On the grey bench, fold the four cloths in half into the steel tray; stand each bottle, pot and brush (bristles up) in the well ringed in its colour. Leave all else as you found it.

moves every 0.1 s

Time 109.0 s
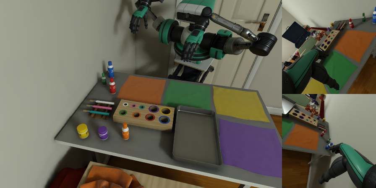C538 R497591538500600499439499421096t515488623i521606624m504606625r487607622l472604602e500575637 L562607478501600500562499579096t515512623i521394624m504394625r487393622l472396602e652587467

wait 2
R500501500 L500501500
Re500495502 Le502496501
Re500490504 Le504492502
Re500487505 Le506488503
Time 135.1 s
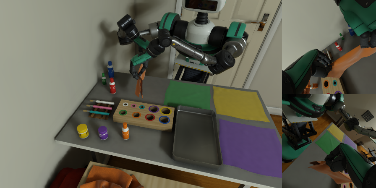C538 R502612474500600500599500483000t515545622i522552626m505552627r488543619l473549609e470608546 L494613432500600500599500483000t517453621i520439625m504444626r488448622l472445609e592600442

B534495531
B536495533
B537495534
B537495534
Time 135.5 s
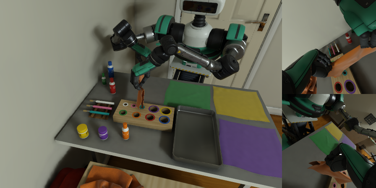C538 R500612454500600501600500492000t515545622i522552626m505552627r488543619l473549609e461608523 L496613411500600500600500493000t517453621i520439625m504444626r488448622l472445609e593600430

B536495533
B534495531
B531496527
B526496523
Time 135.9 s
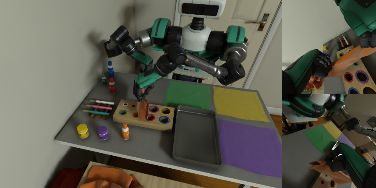C538 R499612437500600501600500500000t515545622i522552626m505552627r488543619l473549609e455608499 L499613394500600501600500500000t517452621i520439625m504444626r488448622l472445609e594600419

B520497519
B514498514
B508499507
hold
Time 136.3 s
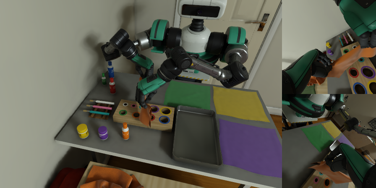C538 R500612427500600501600500504000t515545622i522552626m505552627r488543619l473549609e453608489 L502613385500600501600500504000t517452621i520439625m504444626r488448622l472445609e596600414

hold
L500499502
hold
hold
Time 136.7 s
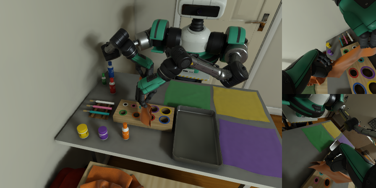C538 R500612428500600501600500504000t515545622i522552626m505552627r488543619l473549609e453608489 L501613385500600500600500504000t517452621i520439625m504444626r488448622l472445609e596600414

hold
hold
hold
hold
hold
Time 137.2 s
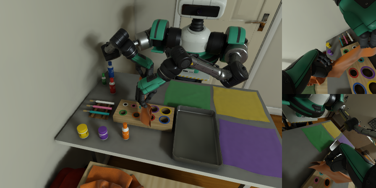C538 R500612428500600501600500504000t515545622i522552626m505552627r488543619l473549609e453608489 L501613385500600500600500504000t517452621i520439625m504444626r488448622l472445609e596600414

hold
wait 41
R503500498 L503500498500501500500
R507500496500501500500 L505500496
R512500494500503500500 L509500493500502500500
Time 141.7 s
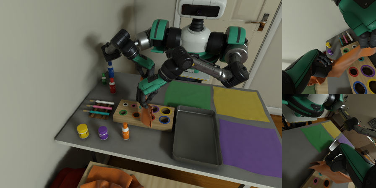C538 R501612427500600501600500504000t515545622i522552626m505552627r488543619l473549609e453608488 L502613384500600500600500504000t517452621i520439625m504444626r488448622l472445609e596600414

R515499492500503500500 L512499491500503500500
R519499490499504500500 L515499489500505500500
R522499487499505500500 L517500487500505500500
R524500487499505500500 L518500486500505500500
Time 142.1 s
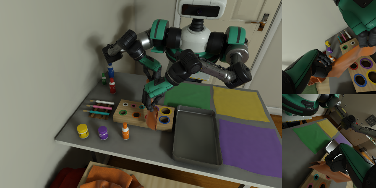C538 R508612423500600500600500498000t515545622i522552626m505552627r488543619l473549609e456609483 L508613380500600500600500498000t517452621i520439625m504444626r488448622l472445609e599600412

R524500486500505500500 L518500486500505500500
R524499487500505500500 L518500486500506500500
R524499487499505500500 L518500486500506500500
R524500487499505500500 L519499486500505500500
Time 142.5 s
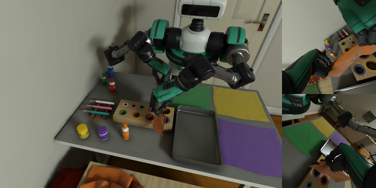C538 R519612416500600500600500490000t515545622i522552626m505551627r488543619l473549609e459609476 L516613373499600500599501489000t517452621i520439625m504444626r488448622l472445609e601600411

R524500487499505500500 L519499486500505499500
R524500486500505500500 L518500486500506499500
R524500486499505500500e510496486 L518500486500506500500
R524500487499505499500e510495487 L518500487500505500500
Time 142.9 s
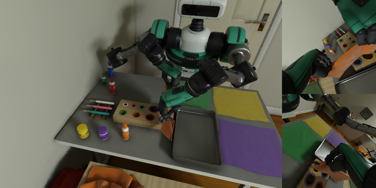C538 R529613410499600500599501483000t515545622i522552626m505551627r488543619l473549609e464608469 L523613367500600500598500481000t517452621i520439625m504444626r488448622l472445609e603598411

R524499487499505499500 L519500488500505500500
R525500488500504500500 L520501490
R525501489499504500500 L521503491500502500500
R525503491 L521504492
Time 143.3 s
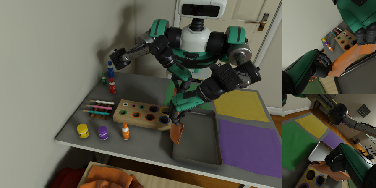C538 R538613406500600500598500478000t515545622i522552626m505551627r488543619l473549609e469607464 L531614364500600500597500477000t517452621i520439625m504444626r488448622l472445609e606597410

R525504493 L521504494
R523506495 L518507496
R520510496 L514511498
R513513497 L509513499
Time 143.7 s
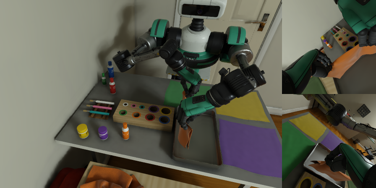C538 R548616403500600500597500478000t515545622i522552626m505551627r488543619l473549609e474608459 L538618361500600500597500477000t517452621i520439625m504444626r488448622l472445609e612601409

R507515499 L504514500
R503513500 L502512500
R502510500 L501509500
R501505500
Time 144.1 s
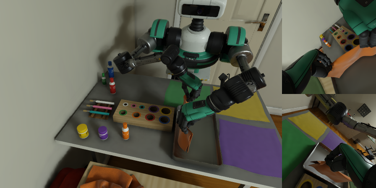C538 R549621403500600500597500477000t515545622i522552626m505551627r488543619l473549609e475611460 L539622361500600500597500477000t517452621i520439625m504444626r488448622l472445609e614604409

hold
hold
R500500501500501500500
hold
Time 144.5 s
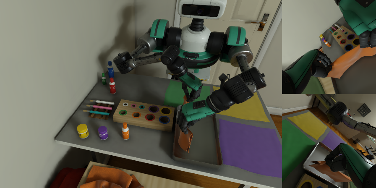C538 R549622403500600500597500477000t515545622i522552626m505551627r488543619l473549609e475611460 L539622361500600500597500477000t517452621i520439625m504444626r488448622l472445609e614605409

hold
R500499500
hold
hold
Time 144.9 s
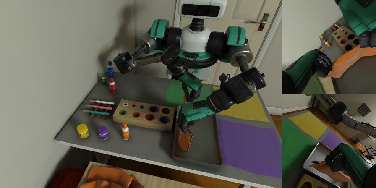C538 R549621403500600500597500477000t515545622i522552626m505551627r488543619l473549609e475611460 L539622361500600500597500477000t517452621i520439625m504444626r488448622l472445609e614605409

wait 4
R501501500 L501501500
R502502499 L503503499
R504504499 L505504499
R506506499 L506505498499500500500
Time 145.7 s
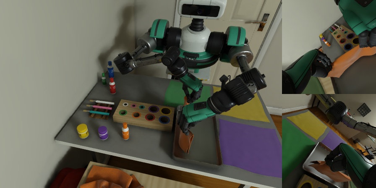C538 R550622402500600500597500477000t515545622i522552626m505551627r488543619l473549609e475611459 L540623361500600500597500477000t517452621i520439625m504444626r488448622l472445609e615605409

R508508499 L507507498
R509508498 L508508498
R509509498 L509509498
R509509498 L510509498e510504499
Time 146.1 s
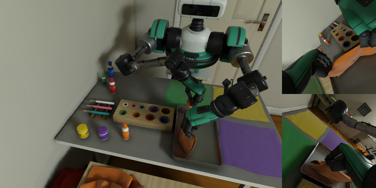C538 R554626401500600500597500477000t515545622i522552626m505551627r488543619l473549609e477613458 L544627360500600500597500477000t517452621i520439625m504444626r488448622l472445609e617608409

R509509498 L510508497
R510508498 L510508498
R509508498e504499497 L510508498
R509508498 L510508498
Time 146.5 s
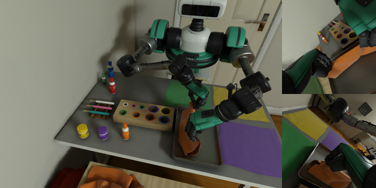C538 R557630400500600500597500477000t515545622i522552626m505551627r488543619l473549609e479614457 L547630359500600500597500477000t517452621i520439625m504444626r488448622l472445609e621610409

R510507498 L510508498
R510508498 L510508498
R510508498 L510508498
R510508498 L510508498
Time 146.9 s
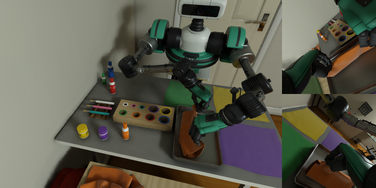C538 R561633399500600500597500477000t515545622i522552626m505551627r488543619l473549609e481615456 L551634358500600500597500477000t517452621i520439625m504444626r488448622l472445609e624612409

R510508498 L510508498
R510508499 L510508498
R508507499 L508507498
R507506499 L507506498
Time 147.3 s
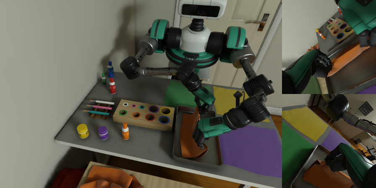C538 R565636398500600500597500477000t515545622i522552626m505551627r488543619l473549609e484616455 L555637357500600500597500477000t517452621i520439625m504444626r488448622l472445609e627614410

R506504499 L505504499
R504503499 L504503500
R502501500 L502501500
hold
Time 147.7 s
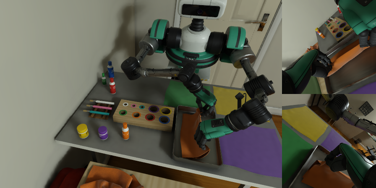C538 R567638398500600500597500477000t515545622i522552626m505551627r488543619l473549609e485616454 L557638356500600500597500477000t517452621i520439625m504444626r488448622l472445609e628615410

hold
hold
hold
R500500500
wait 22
R501500500 L501500500
R502502500 L502502500
R504504500 L504504500
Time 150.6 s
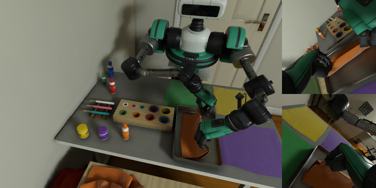C538 R567638398500600500597500477000t515545622i522552626m505551627r488543619l473549609e485617454 L557639356500600500597500477000t517452621i520439625m504444626r488448622l472445609e628615410

R505505499 L505505499
R506505499 L506505499
R507506499 L507506499
R508507499 L508507499
